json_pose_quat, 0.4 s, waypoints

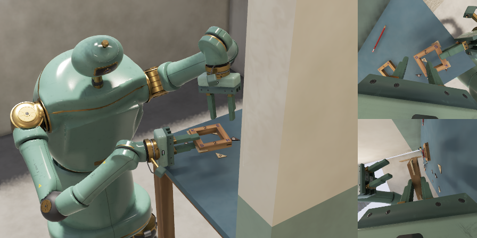R 617 149 903, 22 98 0, -1 0 -100, 19. L 669 210 1002, 22 -1 -97, -83 -53 -18, 47. Camera 1627 -477 1759, -73 41 -55, 51 86 -3
{"right": {"position": [0.617, 0.149, 0.903], "rotation": [0.702, -0.704, 0.081, -0.076], "gripper": 0.019}, "left": {"position": [0.669, 0.210, 1.002], "rotation": [0.049, -0.870, 0.480, -0.101], "gripper": 0.047}}

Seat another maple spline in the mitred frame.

{"right": {"position": [0.622, 0.126, 0.894], "rotation": [0.703, -0.701, 0.083, -0.084], "gripper": 0.009}, "left": {"position": [0.668, 0.292, 0.962], "rotation": [0.052, -0.869, 0.481, -0.106]}}
